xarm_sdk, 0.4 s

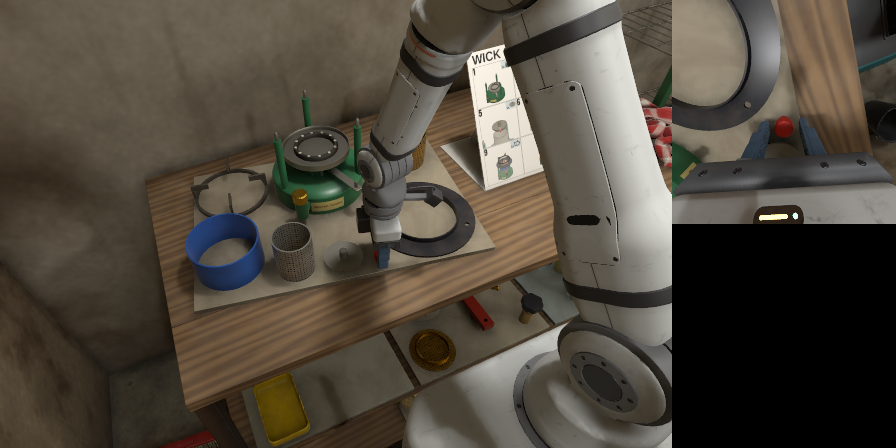R 457 82 39, 1 0 -100, -95 31 -1, 41. Base. Camera -30 349 697, 65 -24 -72, -39 -92 -5
arm.set_servo_cartesian([457.2, 82.4, 38.8, -179.5, 0.1, -107.8])
arm.set_gripper_position(317)
base.move(0.0, 0.0, 0.0)

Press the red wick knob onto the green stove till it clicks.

arm.set_servo_cartesian([457.1, 82.4, 34.3, -179.4, 0.2, -107.8])
arm.set_gripper_position(8)
base.move(-0.2, 0.0, 0.0)
